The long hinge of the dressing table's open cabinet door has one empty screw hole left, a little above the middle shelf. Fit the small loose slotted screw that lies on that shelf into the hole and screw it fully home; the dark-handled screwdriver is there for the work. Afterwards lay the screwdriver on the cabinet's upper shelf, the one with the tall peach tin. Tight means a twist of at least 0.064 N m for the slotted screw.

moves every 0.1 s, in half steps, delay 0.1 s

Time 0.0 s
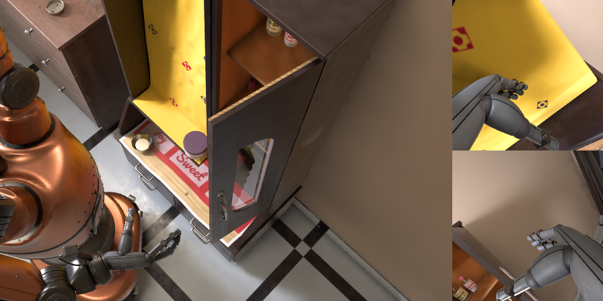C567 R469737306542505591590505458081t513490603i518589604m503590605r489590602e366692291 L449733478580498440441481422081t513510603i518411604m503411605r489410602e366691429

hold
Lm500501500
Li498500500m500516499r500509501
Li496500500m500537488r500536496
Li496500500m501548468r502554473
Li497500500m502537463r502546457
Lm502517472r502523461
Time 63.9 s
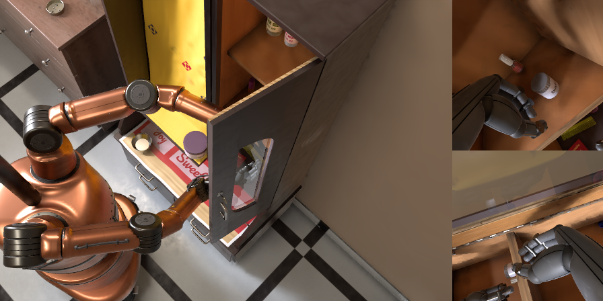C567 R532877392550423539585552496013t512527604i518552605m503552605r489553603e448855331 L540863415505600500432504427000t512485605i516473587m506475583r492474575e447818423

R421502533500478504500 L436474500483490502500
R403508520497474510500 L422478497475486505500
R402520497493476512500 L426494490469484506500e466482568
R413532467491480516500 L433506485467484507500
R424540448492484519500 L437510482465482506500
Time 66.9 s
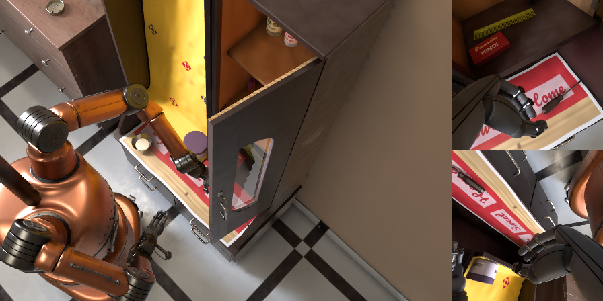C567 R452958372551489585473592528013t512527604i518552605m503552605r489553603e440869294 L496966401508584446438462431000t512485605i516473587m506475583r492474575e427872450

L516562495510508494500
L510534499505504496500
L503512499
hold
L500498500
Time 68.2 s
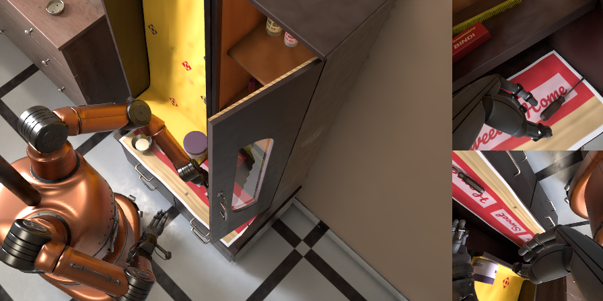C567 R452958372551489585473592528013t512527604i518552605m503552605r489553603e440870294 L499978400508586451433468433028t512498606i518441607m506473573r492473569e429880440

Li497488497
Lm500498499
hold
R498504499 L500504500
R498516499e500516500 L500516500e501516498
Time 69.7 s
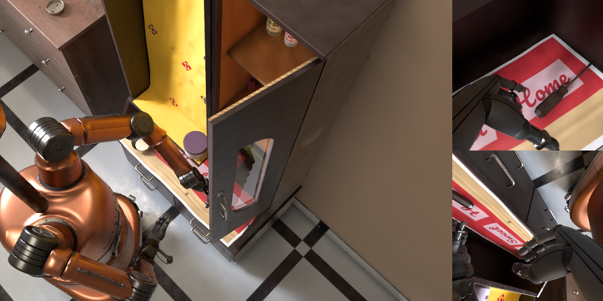C567 R452978372551489585473592528013t512527604i518552605m503552605r489553603e440889294 L499998400508587451433468433060t513511603i513411604m506464563r492467556e429900439

hold
hold
hold
L500512500504496497500t500494501i500503501
L501522498507492495500t500484501i500512501
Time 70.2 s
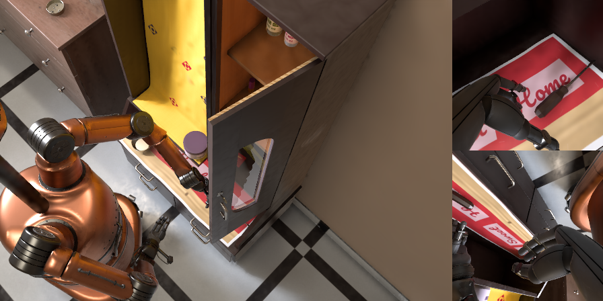C567 R452978372551489585473592528013t512527604i518552605m503552605r489553603e440890294 L499999400509587451434469432059t513510603i513412604m506464563r492467556e428902439

L502526496506492492500
L504524497507492490500t500487500i500512500
L504524497507490490500t500488500i500512500e501520469
L504526497506490492500t500493500i500512500e503516465
L504526497506492492500t500493500i500505500e502516462
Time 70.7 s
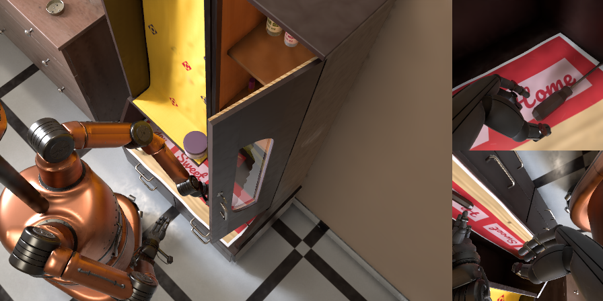C567 R452978372551489585473592528013t512527604i518552605m503552605r489553603e440890294 L500999399520589458438478425029t513489605i513432605m506464563r492467556e428907431

L502524496506494494500t499500500i500501500e502516462
L503524495505496496500t500491499i501509499m500500499r500499499e506510460
L505524496t500498500i500503500m499500500r500499500e509506457
L505520496t501489498i501512498m500500499r500500499e514500457
L505514498t500502500i500497500m500499500r500500501e515494463
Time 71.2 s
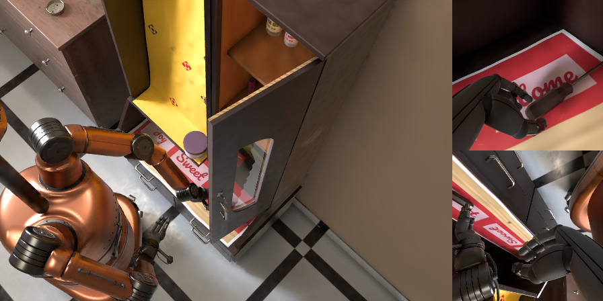C567 R452978372551489585473592528013t512527604i518552605m503552605r489553603e440890294 L501999399524589462440483422020t513483604i513438605m505464562r492466555e429910422

L505508498e515492467
L504504497i499494501m500500501e511494474
L503502499e506496485
Le501498494
hold
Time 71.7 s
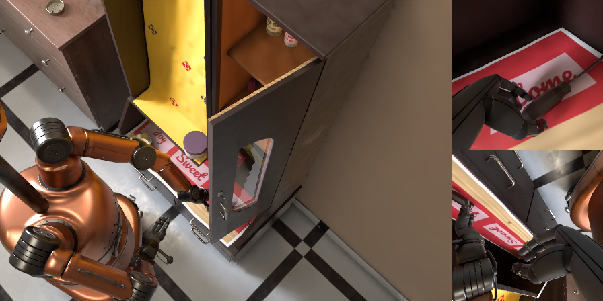C567 R452978372551489585473592528013t512527604i518552605m503552605r489553603e440890294 L502999398524589462440483422023t513485604i512436605m505464563r492466556e432909415

hold
Lt500495500i500505500
hold
Li500505500
Lt500496500i500505500
Li500505500
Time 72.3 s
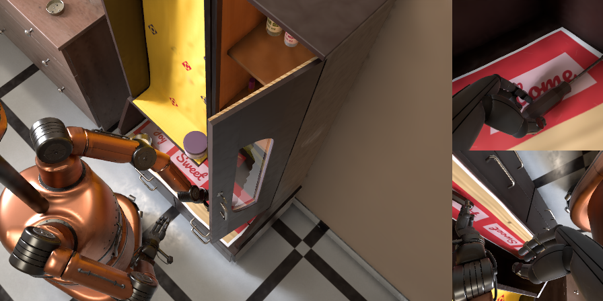C567 R452978372551489585473592528013t512527604i518552605m503552605r489553603e440890294 L502999398524589462440483422016t513481604i512440605m505464563r492466556e432908414

Lt500497500i500505500
Lt500497500i500501500
Lt500496499i501506498m500500499r500500499
Lt501489497i502512496m500500497r500500497
Lt501484495i503517494
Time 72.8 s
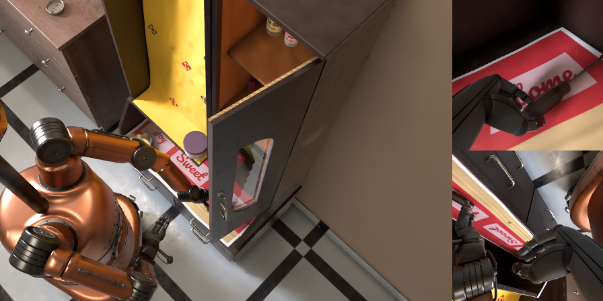C567 R452978372551489585473592528013t512527604i518552605m503552605r489553603e440890294 L502999398524589462440483422013t513479604i512443605m505464563r492466556e432908414

Li502516495m500500497
Lm500500497r500500498
Lr500500498
Lm500500497r500500498
Lr500500498
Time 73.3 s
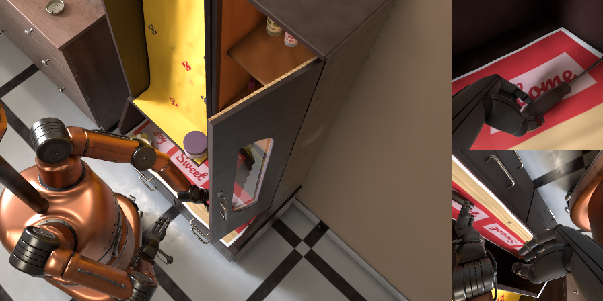C567 R452978372551489585473592528013t512527604i518552605m503552605r489553603e440890294 L502999398523589462440483422011t513477604i513445605m506464558r492466552e432908414

hold
L495500502500498500500m500500498r500500498
L488500505500494500500
L478500511498490499500m500500498r500500498
L469498515498486499500
L466498516497484501500
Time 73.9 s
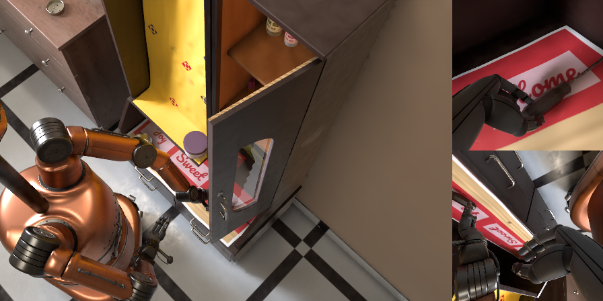C567 R452978372551489585473592528013t512527604i518552605m503552605r489553603e440890294 L499999399525589463443482420011t513477604i513445605m506463555r492466549e432908417

L464500517499482502500m500499499r499499499
L463500519499482502500t501490497i502511497
L462498516497484501500t500494499i501506499m500499499
L467498514497484501500r500499499
L474500511499488502500t501494499r500499500
